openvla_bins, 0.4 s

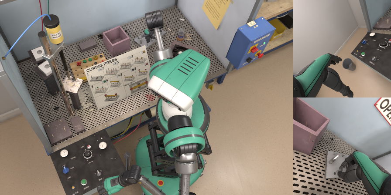R 5 -415 2222, -5 47 88, -32 -84 44, 0, tips 15 38 124, 16 57 125, 7 45 63, -10 42 56, -22 42 51. L -165 435 1488, -4 52 86, 99 -13 12, 96, tips 15 12 123, 21 -106 124, 4 -106 125, -13 -107 122, -28 -104 102. Base. Camera 1758, 4 -52 -86

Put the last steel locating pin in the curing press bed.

128 131 133 128 128 128 0 128 128 128 128 128 128 128 128 128 128 128 128 128 128 128 128 128 128 128 128 128 255 128 128 128 128 128 128 128 128 128 128 128 128 128 128 128 128 128 128
